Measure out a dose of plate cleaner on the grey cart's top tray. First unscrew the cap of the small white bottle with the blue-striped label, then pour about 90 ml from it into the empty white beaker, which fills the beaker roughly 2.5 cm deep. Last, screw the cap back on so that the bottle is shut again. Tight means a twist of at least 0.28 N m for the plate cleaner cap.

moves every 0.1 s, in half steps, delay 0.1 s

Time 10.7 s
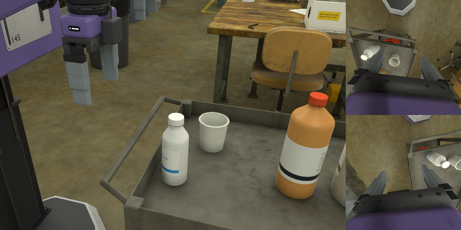C529 R466561378500600500527500596094e393539354 L480554490500600500527500596094e443490565

hold
R510504510500492500500 L501508494495492504500
R527510529500478500492 L501522482490482510500
R550518554500460500500 L503542467479466520500
R571526578500442500490 L506560453471454527500
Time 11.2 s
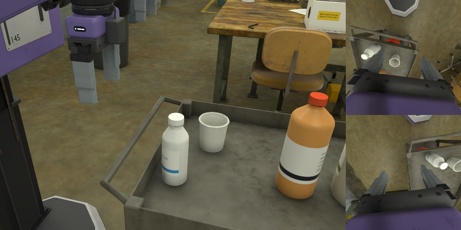C529 R468562380500600500521500598086e394539354 L480556488497600497522504598094e443490565

R587532594500430500500 L510570443463444532500
R595534603500422500492 L511576437459436536500e545552514
R594534605500422500500 L510578434458434538500
R591534603501422498492 L511578433455432539500
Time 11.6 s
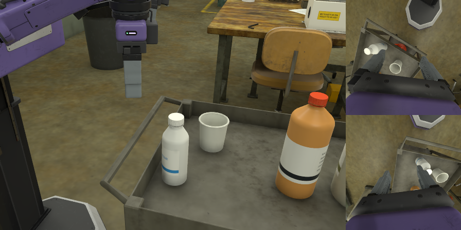C529 R484567396499600500478500598071e411539364 L482568478483594472484526595094e451498565

R581530592501432498500 L514578432455432539500
R566524575501444498500 L516576433455432539500
R545516551499462497500 L518576432455432539500
R525508528 L520574433456432537500
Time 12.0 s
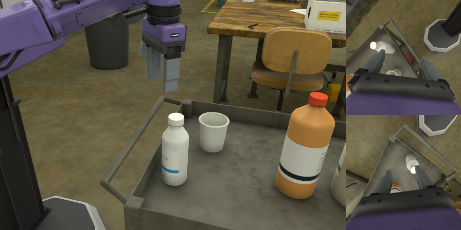C529 R494571408499600500449499586063e421538373 L484579469479582446449538577094e456505567

L520574433458430538500
L523572432458430538500
L526572434455430539500
L527572437455432539500
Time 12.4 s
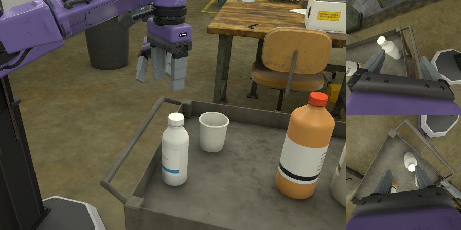C529 R497572411500600500444500583063e423538376 L487591457488563423418538543094e462517568

L530574439455432539500
R500500500 L533574443458430538500
L534572445458432538500
L533570450460434537500
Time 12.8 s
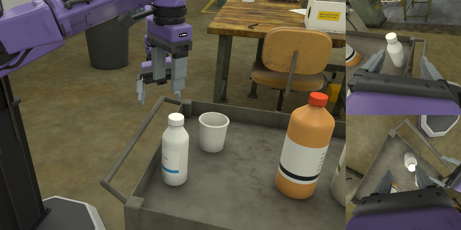C529 R497572411500600500444500583063e423539376 L491603447508542410403523502094e467540570

L530562460463440532500e457690491
L527552469472450525500e452656484
L520534481478464518500e460608486
Le473566491
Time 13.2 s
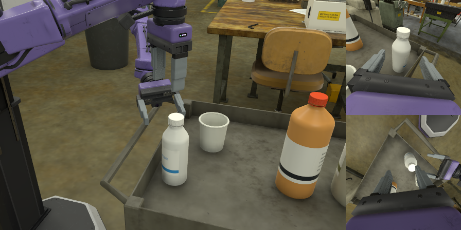C529 R497572411500600500444500583063e423538376 L496612440530529409405504470094e463569569

hold
hold
hold
hold
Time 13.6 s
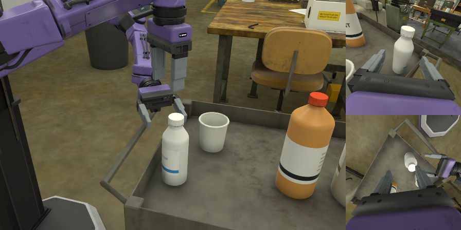C529 R497572411500600500444500583063e423539376 L497614439535526410407500464094e459577568

L506508481
L515520462
L524532438
L529540422
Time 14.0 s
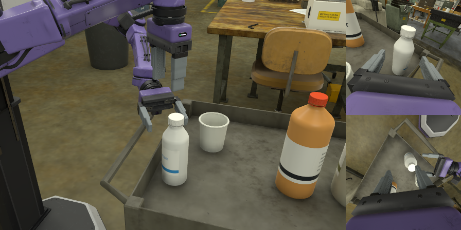C529 R497572411500600500444501583063e423539376 L498616436535526410407500464094e460579565

L530538420
L526532427
L522522441
L517516454
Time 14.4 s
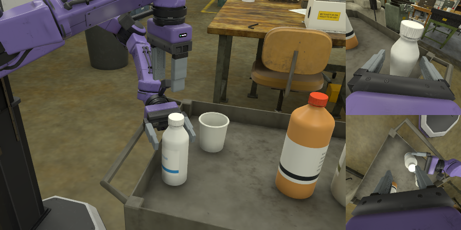C529 R497572410500600500444500583063e423539376 L503621423535526410407500464094e461584552

L511510472
hold
hold
L500500500500500500460
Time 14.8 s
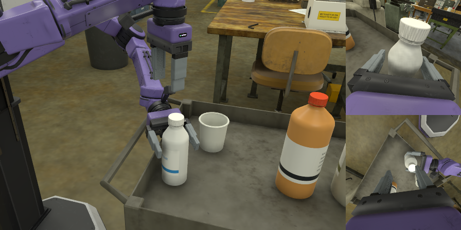C529 R497572410500600500444500583063e423539376 L504623419535526410407500464094e461585545

L499500502500500500460
L500500500500500500460
L500500500500500500490
L500500500500500500490
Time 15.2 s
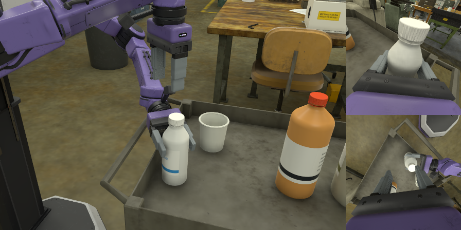C529 R497572410500600500444500583063e423539376 L504623419535526410407500464072e461585545

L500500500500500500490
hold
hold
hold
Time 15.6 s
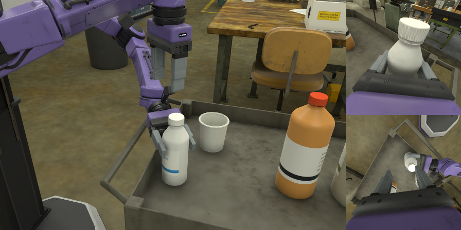C529 R497572410500600500444500583063e423539376 L504623419535526410407500464072e461585545

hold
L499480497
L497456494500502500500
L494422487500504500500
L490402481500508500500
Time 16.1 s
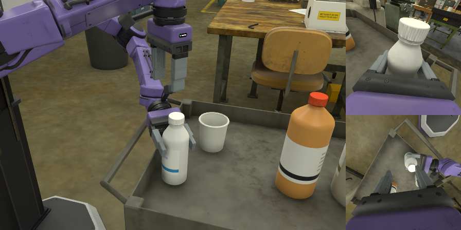C529 R497572410500600500444500583063e423539376 L504621418535526410407500464073e462584545

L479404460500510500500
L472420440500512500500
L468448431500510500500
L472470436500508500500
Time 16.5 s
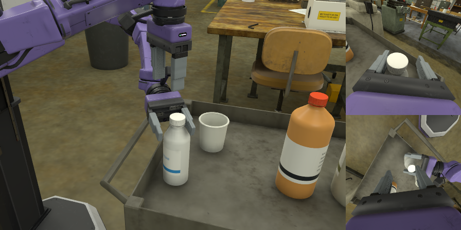C529 R497572411500600500444500583063e423539376 L502606413531526408405500468074e468571543

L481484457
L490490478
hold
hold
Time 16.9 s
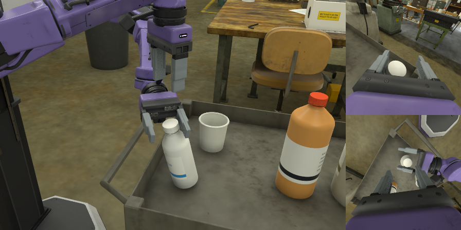C529 R497572410500600500444500583063e423539376 L498603405527526407404500472074e469568536

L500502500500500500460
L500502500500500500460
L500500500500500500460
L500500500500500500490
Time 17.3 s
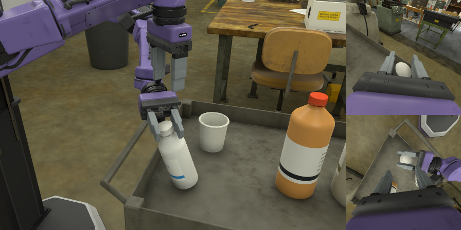C529 R497572410500600500444500583063e423539376 L498603405527526407404500472044e469568536

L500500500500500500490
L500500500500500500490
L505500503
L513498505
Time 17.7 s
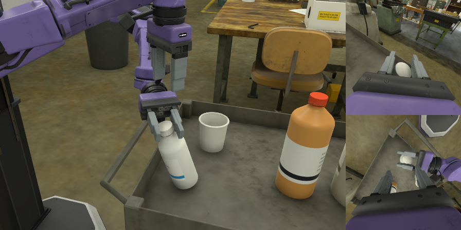C529 R497572411500600500444500583063e423539376 L498603405527526407404500472044e470568536

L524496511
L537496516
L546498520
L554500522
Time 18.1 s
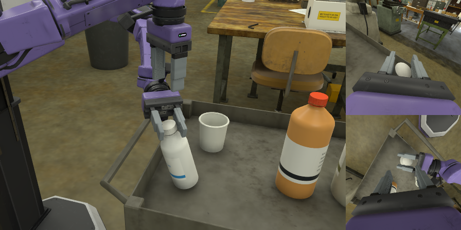C529 R496572410500600500444500583063e423539376 L501602406527525407404499472043e470567536

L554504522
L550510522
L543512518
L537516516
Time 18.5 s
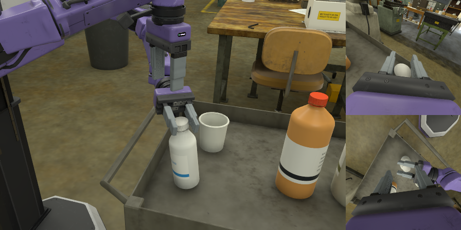C529 R496572411500600500444501583063e423539376 L508601409527525407404498472042e470565537

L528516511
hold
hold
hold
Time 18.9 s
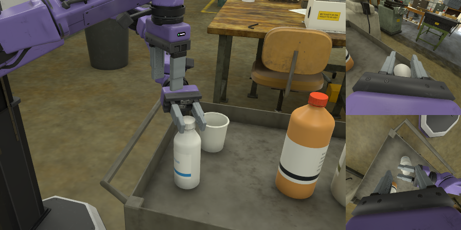C529 R496572411500600500444501583063e423539376 L512601411527525407404496472042e471565538

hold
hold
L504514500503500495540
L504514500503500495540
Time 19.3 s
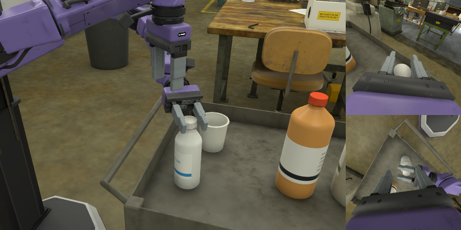C529 R496572411500600500444501583063e423539376 L513601411527525407404498472042e471564538

L504514500502500497540
L503514499500500496540
L503514499500500496540
L502504497500500496533
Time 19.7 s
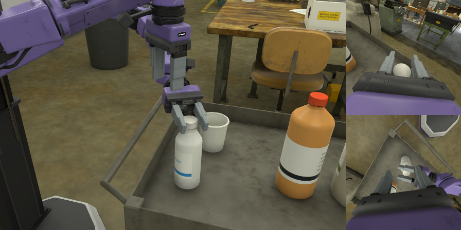C529 R496572411500600500444501583063e423539376 L513602411527526407404498471060e471565538

hold
hold
L498502503
L495516513
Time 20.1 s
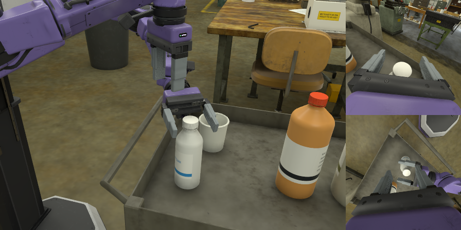C529 R497572410500600500444500583063e423539376 L514603411528526407404500471093e470566538

L493534524
L491558527
L492574526
L494582515
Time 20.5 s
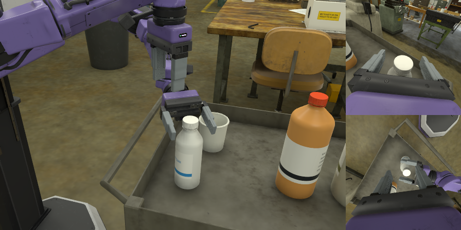C529 R497572410500600500444500583063e423539376 L513607414528526407404500471093e469569540

L499578506
L500564500
L500548500
L500530500
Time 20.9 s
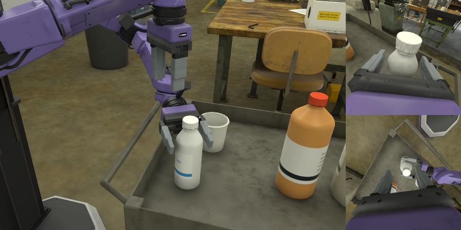C529 R497572410500600500444500583063e423539376 L512619415527526407404500472093e464579539

hold
hold
L502500501500500500460
L500500500500500500460
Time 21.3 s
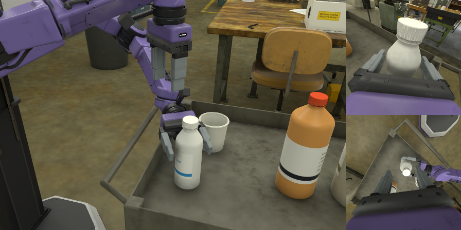C529 R497572411500600500444500583063e423539376 L512623415527526407404500472093e463582538

L499500502500500500460
L499500502500500500490
L499500502500500500490
L500500500500500500490
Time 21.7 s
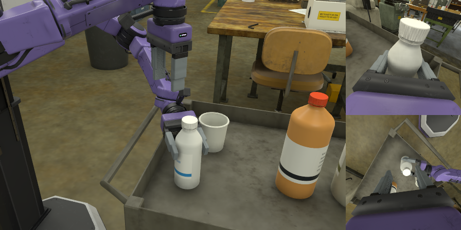C529 R497572411500600500444500583063e423539376 L512623415528525407404500472072e463582538

hold
hold
hold
hold
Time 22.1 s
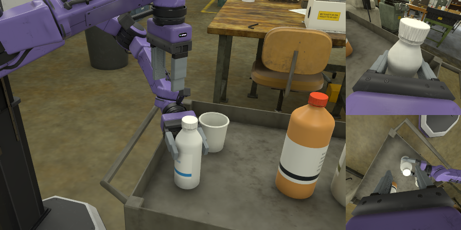C529 R497572411500600500444500583063e423539376 L512623415528525407404500472072e463582538

L497478498
L493454496
L487418490
L478396485
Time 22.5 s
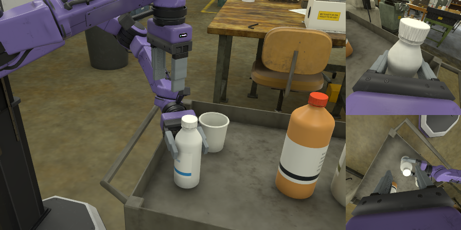C529 R497572410500600500444500583063e423539376 L512621415528526407404500471072e464581539

L457398471
L436418454
L429448448
L437470452
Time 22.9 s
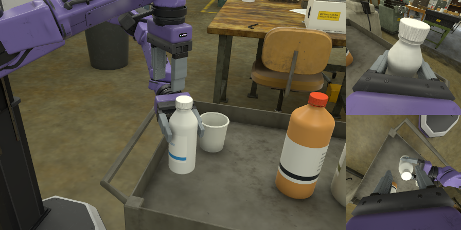C529 R497572411500600500444500583063e423539376 L507606411528526407404500471072e469570540

L459486467
hold
L491496495
hold
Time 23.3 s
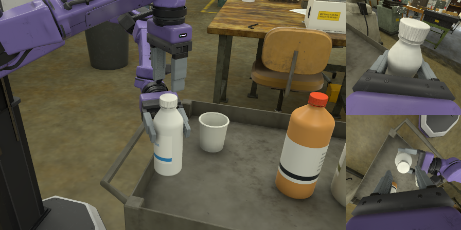C529 R497572410500600500444500583063e423539376 L499603405528526407404500471072e469569536

hold
hold
hold
R499518502
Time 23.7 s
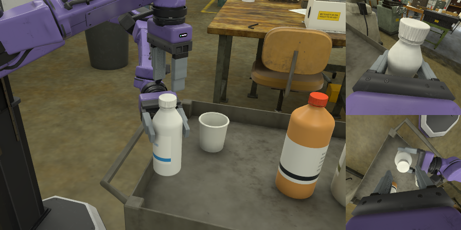C529 R497572410500600500444500583063e423539376 L498603405528526407404500472072e469569536

R499534502
R499548502
R500550500
R498546499
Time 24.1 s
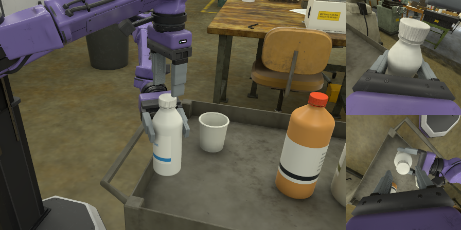C529 R497577411500600500444500583063e423542375 L499603405528526407404500472072e469569536

R497538501
R497524501
R499514502
hold
